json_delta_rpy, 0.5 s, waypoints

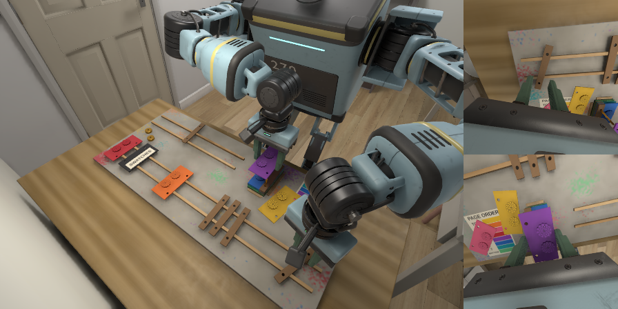R 438 90 99, 0 -2 -100, 0 -100 2, 54. L 594 275 78, 1 1 -100, -31 -95 -1, 31. Base. Camera 833 277 561, -55 -43 -72, -60 80 -2

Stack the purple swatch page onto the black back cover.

{"right": {"position": {"x": 0.1, "y": -0.2, "z": -5.4}, "rotation": {"roll": 0.1, "pitch": -0.1, "yaw": 0.0}, "grip": 0.45}, "left": {"position": {"x": 0.0, "y": -0.1, "z": 0.2}, "rotation": {"roll": 0.0, "pitch": -0.3, "yaw": 0.8}}, "base": {"forward": -0.1, "left": -0.2, "turn_left": 0.0}}
